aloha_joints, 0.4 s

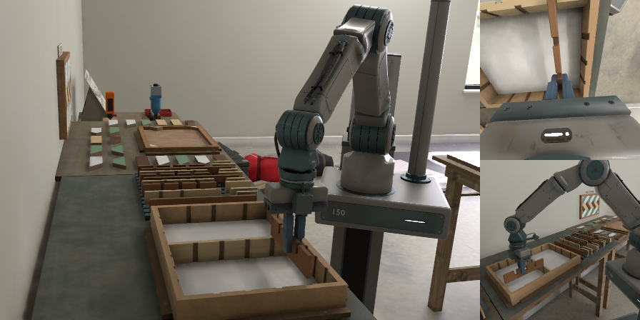R joints 9 37 -9 90 9 52 -49, 607 -142 86, 3 2 -100, -46 89 0, 8. Torso joints 486. Base. Camera 1538 -55 502, -94 -20 -26, -22 97 5
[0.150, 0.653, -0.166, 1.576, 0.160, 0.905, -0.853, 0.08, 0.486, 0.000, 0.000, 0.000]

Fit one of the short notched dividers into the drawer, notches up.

[0.127, 0.665, -0.188, 1.589, 0.178, 0.876, -0.870, 0.00, 0.487, 0.000, 0.000, 0.000]
